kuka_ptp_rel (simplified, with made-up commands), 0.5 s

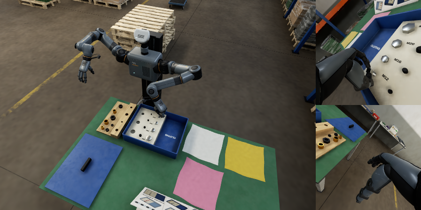R joints 80 129 -63 123 -71 63 -162, 429 -331 1060, 0 0 -100, 100 0 0, 96, tips 17 -13 122, 29 106 123, 6 107 125, -18 107 121. L joints 99 96 -100 142 71 -99 135, 458 320 921, 0 0 -100, -31 -95 0, 6, tips 17 -29 108, 25 -58 110, 6 -45 63, -14 -42 56. Torso joints 534. Base. Camera 1229 587 1985, -61 -23 -76, -38 92 3

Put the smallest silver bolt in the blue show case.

L: PTP_REL {A1 -1.62, A2 -0.65, A3 -0.78, A4 0.05, A5 -1.83, A6 0.97, A7 1.16}
L: GRIP(0.0)
